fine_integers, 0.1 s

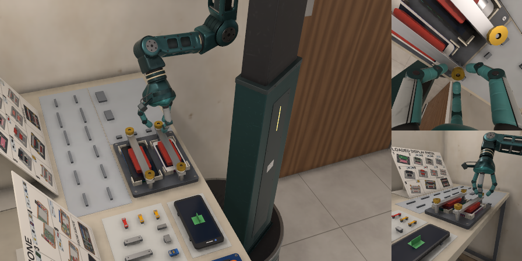R 109 260 66, 0 0 -100, 92 -39 0, 43, tips 0 -30 152, 26 15 153, -26 15 152. Base. Camera -660 1200 1030, 43 -64 -63, -82 -58 3
10947,25968,6627,-26167,-17370,1,4299,0,-2984,15234,2601,1502,15252,-2555,1475,15249,0,0,0

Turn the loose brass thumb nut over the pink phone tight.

11202,26199,6579,-26193,-17384,33,4289,0,-2930,15178,2561,1474,15216,-2542,1449,15200,16,0,-1
